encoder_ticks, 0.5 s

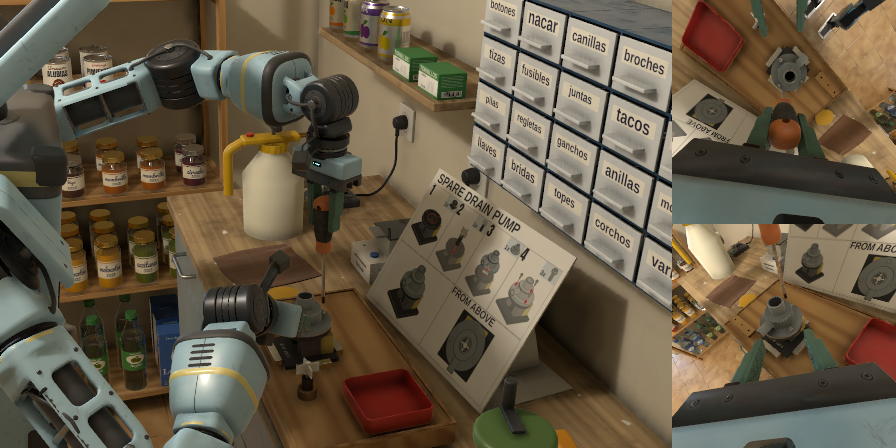R joints 40 43 -46 129 -138 55 16, 426 -76 156, 55 65 -53, 76 -65 0, 55. L joints 115 4 -101 62 -70 91 86, 515 10 280, -1 1 -100, -49 87 1, 33. Torso joints 517. Base. Camera 79 -1225 877, 32 85 -42, 94 -33 3
2499,2534,1524,3517,476,2669,2234,55,3359,2098,904,2758,1254,3085,3025,33,517,0,0,2048

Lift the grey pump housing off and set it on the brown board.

2499,2534,1524,3516,476,2668,2234,55,3331,2149,961,2812,1198,3113,2360,0,518,0,0,2048
